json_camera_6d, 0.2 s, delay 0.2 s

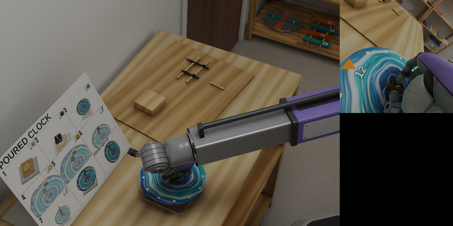R 11 189 1655, -1 71 70, 59 -56 58, 1, tips 18 32 105, 19 62 104, 7 34 79, -9 30 71, -18 31 63. Base. Camera 1369, 1 -71 -70
{"arm": {"position": [0.011, 0.189, 1.655], "rotation": [-0.806, -0.421, 0.416, 0.591, -0.563, 0.577], "gripper": 0.001, "thumb": [0.018, 0.032, 0.105], "index": [0.019, 0.062, 0.104], "middle": [0.007, 0.034, 0.079], "ring": [-0.009, 0.030, 0.071], "little": [-0.018, 0.031, 0.063]}, "base": [0.000, 0.000, 0.000]}

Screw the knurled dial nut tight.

{"arm": {"position": [0.012, 0.188, 1.657], "rotation": [-0.997, -0.058, 0.051, 0.077, -0.700, 0.710], "gripper": 0.007, "thumb": [0.018, 0.028, 0.104], "index": [0.018, 0.066, 0.105], "middle": [0.007, 0.034, 0.080], "ring": [-0.008, 0.030, 0.072], "little": [-0.017, 0.031, 0.063]}, "base": [0.000, 0.000, 0.000]}
